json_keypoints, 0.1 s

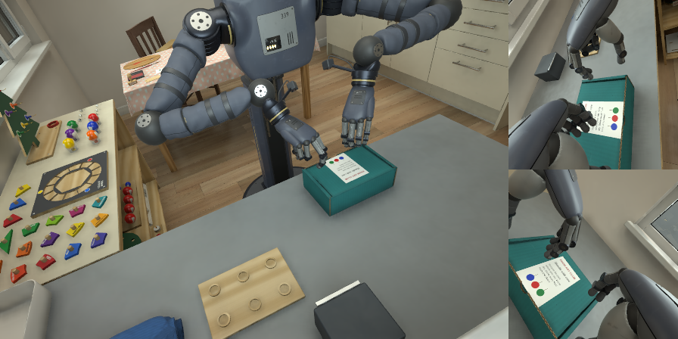R 449 -92 894, 12 6 -99, 90 42 14, 60, tips 16 9 124, 24 84 125, 6 83 125, -9 40 66, -21 39 60. L 428 60 903, -8 12 -99, -64 75 14, 59, tips 15 -11 125, 21 -86 125, 4 -84 125, -13 -83 122, -28 -85 109. Base. Camera 997 -373 1410, -74 17 -65, 36 92 -17
{"right": {"points": [434.5, -98.8, 1013.1, 413.5, -108.6, 888.8, 484.8, -74.9, 899.6], "thumb": [16.1, 8.9, 124.1], "index": [23.8, 83.5, 125.5], "middle": [6.2, 83.4, 125.4], "ring": [-9.5, 39.7, 65.6], "little": [-21.0, 39.3, 59.6]}, "left": {"points": [437.5, 45.6, 1021.7, 402.5, 89.9, 908.7, 453.3, 30.7, 897.2], "thumb": [15.2, -11.1, 124.8], "index": [21.0, -86.2, 125.2], "middle": [3.9, -83.8, 125.3], "ring": [-12.6, -83.1, 121.5], "little": [-28.1, -85.0, 109.5]}, "base": [0.0, 0.0, 0.000]}

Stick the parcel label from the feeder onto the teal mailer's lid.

{"right": {"points": [438.9, -136.8, 1040.2, 416.9, -145.4, 915.9, 491.1, -116.2, 926.7], "thumb": [15.8, 8.8, 124.4], "index": [23.8, 84.5, 125.4], "middle": [6.2, 84.2, 125.4], "little": [-20.8, 39.2, 60.0]}, "left": {"points": [438.7, 113.4, 1044.5, 405.3, 145.2, 926.7, 467.6, 94.4, 922.8], "thumb": [15.2, -9.2, 124.7], "index": [21.2, -84.2, 125.2], "middle": [4.0, -84.7, 124.8], "ring": [-12.7, -84.9, 121.4], "little": [-27.4, -86.3, 109.4]}, "base": [0.1, 0.0, 0.000]}
